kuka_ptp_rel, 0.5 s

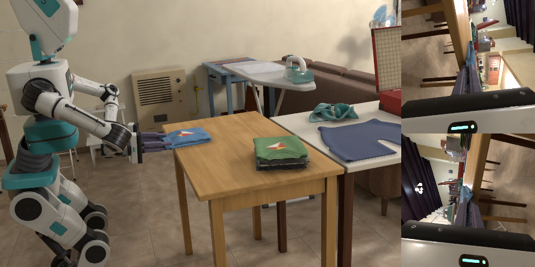R joints 58 21 -117 107 -32 -102 25, 510 -85 7, 99 -6 -9, -9 0 -100, 8. L joints 62 28 -122 110 -42 -83 29, 509 48 7, 96 -27 -9, 9 0 100, 8. Torso joints 278. Base. Camera 297 -1706 582, 20 93 -31, 97 -24 -9

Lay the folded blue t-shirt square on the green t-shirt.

R: PTP_REL {A1 1.82, A2 1.41, A3 1.85, A4 4.40, A5 2.60, A6 -0.23, A7 -2.85}
R: GRIP(5.8)
L: PTP_REL {A1 2.17, A2 1.70, A3 1.66, A4 4.47, A5 3.64, A6 0.68, A7 -2.71}
L: GRIP(4.5)
